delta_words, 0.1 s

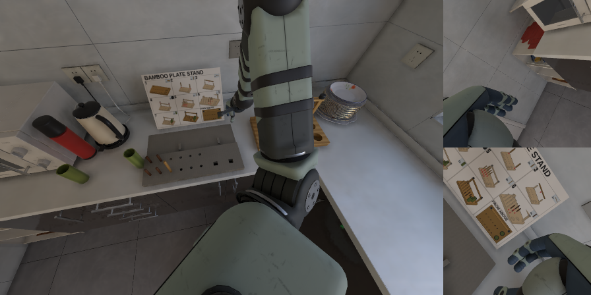R 43 502 504, 1 100 0, -24 1 97, 30, tips 13 18 105, 20 61 105, 5 61 106, -9 34 56. L -571 347 -170, -1 100 0, 99 1 -12, 81, tips 13 10 103, 18 -89 104, 3 -89 105, -11 -90 102. Base. Head -48 56. Camera 1501, 0 83 55, 100 0 0

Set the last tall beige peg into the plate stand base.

R left 49 down 1 near 24 ccw 6 close 1t500500500i500499500m500500500r500500500 L right 0 B500500500 E501500
